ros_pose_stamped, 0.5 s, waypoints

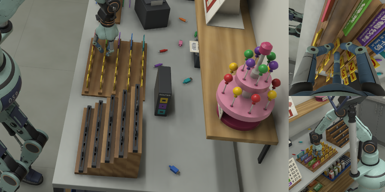R 325 328 889, 0 1 -100, 96 30 0, 20, tips 0 -17 147, 16 9 147, -16 9 147. Base. Camera 804 -989 2132, -14 67 -73, 94 32 11
pose: {position: {x: 0.3247, y: 0.3276, z: 0.8891}, orientation: {x: -0.594, y: -0.805, z: -0.004, w: 0.002}}
gripper: {position: 0.0199}
thumb: {thumb_x: 0.0000, thumb_y: -0.0173, thumb_z: 0.1467}
index: {index_x: 0.0159, index_y: 0.0093, index_z: 0.1465}
middle: {middle_x: -0.0158, middle_y: 0.0091, middle_z: 0.1466}
base: {forward: 0.0000, left: 0.0000, turn_left: 0.000}

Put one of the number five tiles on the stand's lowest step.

pose: {position: {x: 0.3247, y: 0.3276, z: 0.8821}, orientation: {x: -0.594, y: -0.805, z: -0.004, w: 0.002}}
gripper: {position: 0.0000}
thumb: {thumb_x: 0.0000, thumb_y: -0.0076, thumb_z: 0.1468}
index: {index_x: 0.0086, index_y: 0.0044, index_z: 0.1466}
middle: {middle_x: -0.0073, middle_y: 0.0047, middle_z: 0.1468}
